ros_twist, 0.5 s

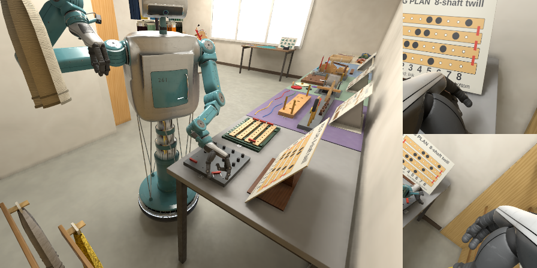R 356 -330 433, 0 0 -100, 95 30 0, 33, tips 15 23 124, 24 71 125, 6 70 125. L 617 1 51, 58 -37 -72, -54 -84 1, 36, tips 15 -12 125, 15 -81 125, 6 -44 74. Base. Camera 1105 -369 595, -75 43 -50, 48 88 4

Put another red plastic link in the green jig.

right_twist: {linear: {x: 0.000, y: 0.000, z: 0.000}, angular: {x: 0.00, y: 0.00, z: 0.00}}
right_gripper: {position: 0.033}
right_thumb: {thumb_x: 0.000, thumb_y: 0.000, thumb_z: 0.000}
right_index: {index_x: 0.000, index_y: 0.000, index_z: 0.000}
right_middle: {middle_x: 0.000, middle_y: 0.000, middle_z: 0.000}
left_twist: {linear: {x: 0.000, y: 0.000, z: 0.000}, angular: {x: 0.00, y: 0.00, z: 0.00}}
left_gripper: {position: 0.036}
left_thumb: {thumb_x: 0.000, thumb_y: 0.000, thumb_z: 0.000}
left_index: {index_x: 0.000, index_y: 0.000, index_z: 0.000}
left_middle: {middle_x: 0.000, middle_y: 0.000, middle_z: 0.000}
cmd_vel: {linear: {x: -0.050, y: -0.118}, angular: {z: 0.260}}
